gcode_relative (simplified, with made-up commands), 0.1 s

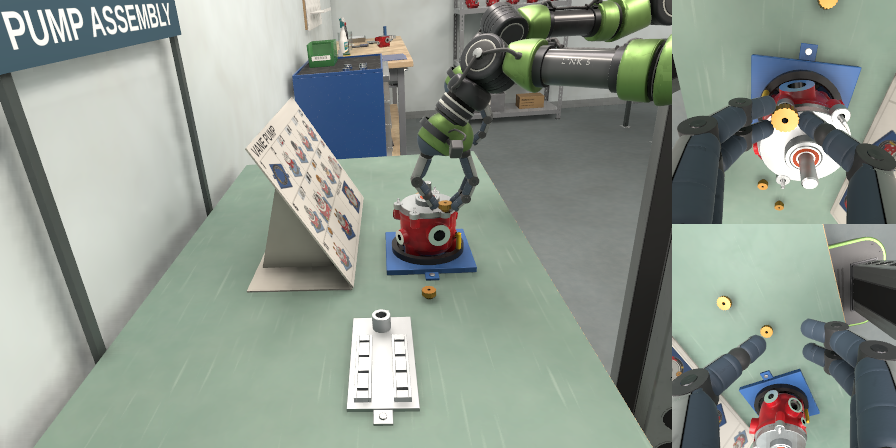R 295 -163 1012, 0 0 -100, -99 12 0, 30, tips 0 -24 146, 12 23 147, -12 23 146. L 321 131 978, -1 0 -100, 98 19 -1, 19, tips 0 21 145, 12 -16 146, -12 -16 146. Base. Camera 280 959 1319, 26 -87 -41, -97 -24 -9

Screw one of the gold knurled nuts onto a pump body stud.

T1 G91 G1 X0.4 Y0.3 Z-0.1
T2 G91 G1 X-0.5 Y0.3 Z-0.3 A0.1 B-0.1 C11.9 S22.0
